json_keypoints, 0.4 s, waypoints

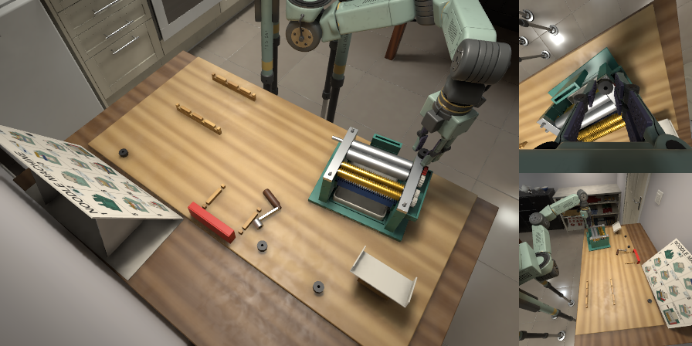R 684 288 160, 0 0 -100, 85 53 0, 30. Base. Camera 1196 -11 795, -54 -9 -83, -12 99 -3
{"arm": {"points": [683.1, 288.1, 279.7, 662.5, 275.1, 159.6, 704.7, 301.7, 159.8]}, "base": [0.0, 0.0, 0.000]}

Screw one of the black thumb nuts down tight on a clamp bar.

{"arm": {"points": [682.8, 288.9, 279.4, 666.2, 292.2, 159.3, 700.5, 285.4, 159.4]}, "base": [-0.1, 0.1, 0.000]}
